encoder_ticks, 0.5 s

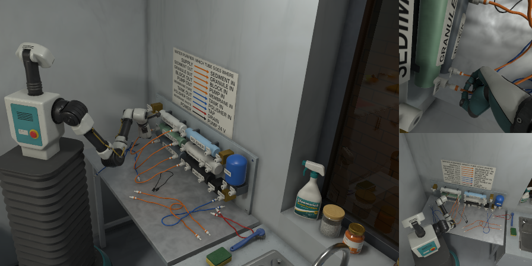R joints 19 21 106 23 -94 157, 552 -327 971, 84 34 -43, -31 -35 -88, 0, tips 18 37 106, 19 53 108, 7 45 62, -10 43 56, -22 42 51. Torso joints 397. Base. Camera -1346 -1120 1970, 87 21 -44, 26 -97 5
2262,2282,3253,2314,983,3830,0,18,37,106,19,53,108,7,45,62,-10,43,56,-22,42,51,397,0,0,2048

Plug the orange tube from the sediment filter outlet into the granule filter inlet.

2250,2271,3275,2303,973,3835,0,19,48,100,22,42,101,7,44,63,-11,43,56,-21,42,51,397,0,0,2048
